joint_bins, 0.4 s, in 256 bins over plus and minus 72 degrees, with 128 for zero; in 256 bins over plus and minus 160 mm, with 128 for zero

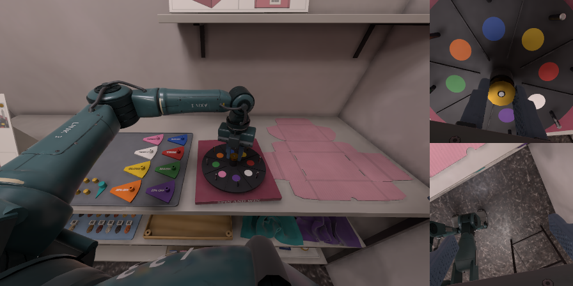R joints -6 108 17 114 -69 93 -152, 352 -398 1052, 0 0 -100, 0 -100 0, 110. L joints 93 22 -93 89 -87 87 -115, 482 55 933, 0 -1 -100, -4 -100 1, 29. Torso joints 362. Base. Head 16 40. Camera 111 23 1300, 74 21 -64, 27 -96 0

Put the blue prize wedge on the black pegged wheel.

128 128 128 128 128 128 128 255 128 128 128 128 128 128 128 106 128 128 128 128 128 128
